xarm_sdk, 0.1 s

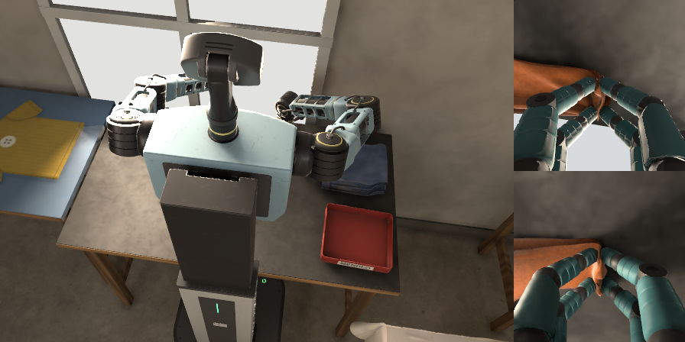R 474 -124 785, 4 4 -100, -75 -66 -6, 0, tips 18 -8 132, 19 8 132, -19 8 133, -19 -10 132. L 553 103 784, 1 -7 -100, -13 99 -7, 1, tips 19 6 131, 19 -11 131, -19 -9 132, -19 8 132. Base. Camera -549 -138 2048, 57 6 -82, 13 -99 2
right.set_servo_cartesian([473.7, -124.1, 784.9, -176.8, 0.0, -48.7])
right.set_gripper_position(0)
right.move_thumb(18.5, -8.2, 131.9)
right.move_index(18.6, 7.7, 132.1)
right.move_middle(-18.6, 7.8, 132.6)
right.move_ring(-18.6, -9.9, 132.2)
left.set_servo_cartesian([553.4, 103.5, 784.1, -175.8, -0.3, -172.4])
left.set_gripper_position(6)
left.move_thumb(18.5, 6.3, 131.4)
left.move_index(18.6, -10.6, 131.4)
left.move_middle(-18.6, -8.9, 131.9)
left.move_ring(-18.6, 7.8, 132.0)
base.move(0.0, 0.0, 0.0)

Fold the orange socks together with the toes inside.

right.set_servo_cartesian([457.1, -121.5, 796.0, -175.6, 0.0, -48.7])
right.set_gripper_position(4)
right.move_thumb(18.5, 11.4, 122.0)
right.move_index(18.6, -18.9, 116.4)
right.move_middle(-18.6, -18.8, 116.7)
right.move_ring(-18.6, 18.2, 116.9)
left.set_servo_cartesian([536.0, 106.3, 795.6, -172.2, -0.3, -172.5])
left.set_gripper_position(0)
left.move_thumb(18.5, -11.3, 121.8)
left.move_index(18.6, 15.5, 116.9)
left.move_middle(-18.6, 18.6, 116.1)
left.move_ring(-18.6, -18.1, 116.8)
base.move(0.0, 0.1, 0.0)
